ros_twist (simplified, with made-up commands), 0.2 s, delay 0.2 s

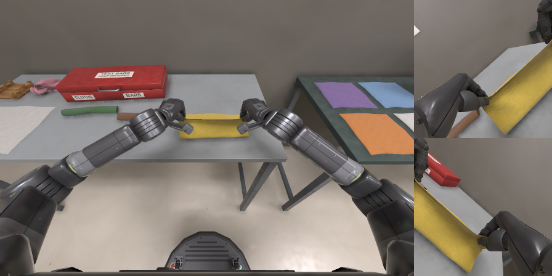R 542 -145 972, 42 11 -90, 87 21 44, 0, tips 13 41 125, 18 52 126, 4 51 126, -13 47 122, -27 49 110. L 542 99 972, 42 -11 -90, -87 21 -44, 0, tips 16 -43 126, 19 -53 126, 4 -49 127, -12 -47 122, -28 -49 109. Base. Head 0 49. Camera 84 0 1396, 64 0 -77, 0 -100 0

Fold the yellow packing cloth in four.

right_twist: {linear: {x: 0.136, y: 0.001, z: -0.074}, angular: {x: -0.16, y: 0.62, z: 0.04}}
right_gripper: {position: 0.000}
right_thumb: {thumb_x: 0.000, thumb_y: 0.000, thumb_z: 0.000}
right_index: {index_x: 0.000, index_y: 0.000, index_z: 0.000}
right_middle: {middle_x: 0.000, middle_y: 0.000, middle_z: 0.000}
right_ring: {ring_x: 0.000, ring_y: 0.000, ring_z: 0.000}
right_little: {little_x: 0.000, little_y: 0.000, little_z: 0.000}
left_twist: {linear: {x: 0.140, y: -0.005, z: -0.072}, angular: {x: 0.14, y: 0.58, z: 0.00}}
left_gripper: {position: 0.000}
left_thumb: {thumb_x: 0.000, thumb_y: 0.000, thumb_z: 0.000}
left_index: {index_x: 0.000, index_y: 0.000, index_z: 0.000}
left_middle: {middle_x: 0.000, middle_y: 0.000, middle_z: 0.000}
left_ring: {ring_x: 0.000, ring_y: 0.000, ring_z: 0.000}
left_little: {little_x: 0.000, little_y: 0.000, little_z: 0.000}
cmd_vel: {linear: {x: 0.000, y: 0.000}, angular: {z: 0.00}}
head: {pan: 0.00, tilt: 0.00}
